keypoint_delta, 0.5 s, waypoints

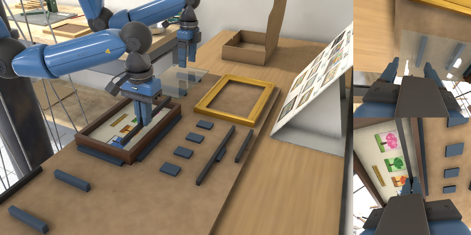R -94 438 664, 1 100 2, 88 0 -47, 8. L 34 436 1060, -3 100 -7, -47 -8 -88, 69. Base. Camera 515, -1 55 84, 100 2 0

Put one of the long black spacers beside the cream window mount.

R499509500506500498498499502 L500500500 B500500500
